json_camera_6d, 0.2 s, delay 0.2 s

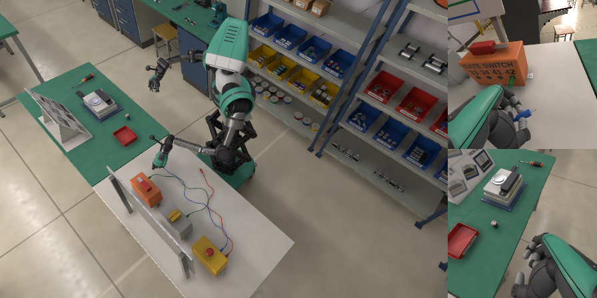R -476 -385 1903, -3 94 33, -70 -26 67, 15, tips 17 26 106, 17 68 108, 7 43 74, -10 40 66, -21 39 59. L -435 100 1772, -36 37 85, 28 -83 48, 0, tips 17 -35 105, 19 -57 107, 7 -45 63, -10 -42 56, -22 -42 51. Base. Camera 1566, 5 -58 -81
{"right": {"position": [-0.476, -0.385, 1.903], "rotation": [-0.715, 0.216, -0.665, -0.699, -0.257, 0.668], "gripper": 0.015, "thumb": [0.017, 0.026, 0.106], "index": [0.017, 0.068, 0.108], "middle": [0.007, 0.043, 0.074], "ring": [-0.010, 0.040, 0.066], "little": [-0.021, 0.039, 0.059]}, "left": {"position": [-0.435, 0.100, 1.772], "rotation": [-0.890, -0.409, -0.200, 0.276, -0.833, 0.479], "gripper": 0.000, "thumb": [0.017, -0.035, 0.105], "index": [0.019, -0.057, 0.107], "middle": [0.007, -0.045, 0.063], "ring": [-0.010, -0.042, 0.056], "little": [-0.022, -0.042, 0.051]}, "base": [0.000, 0.000, 0.000]}

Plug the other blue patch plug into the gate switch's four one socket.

{"right": {"position": [-0.476, -0.385, 1.903], "rotation": [-0.715, 0.216, -0.665, -0.699, -0.257, 0.668], "gripper": 0.015, "thumb": [0.017, 0.026, 0.106], "index": [0.017, 0.069, 0.108], "middle": [0.007, 0.043, 0.074], "ring": [-0.010, 0.040, 0.066], "little": [-0.021, 0.039, 0.059]}, "left": {"position": [-0.410, 0.114, 1.751], "rotation": [-0.876, -0.007, -0.483, -0.145, -0.950, 0.277], "gripper": 0.001, "thumb": [0.020, -0.051, 0.096], "index": [0.023, -0.041, 0.096], "middle": [0.007, -0.045, 0.062], "ring": [-0.011, -0.042, 0.057], "little": [-0.022, -0.042, 0.051]}, "base": [0.000, 0.000, 0.000]}
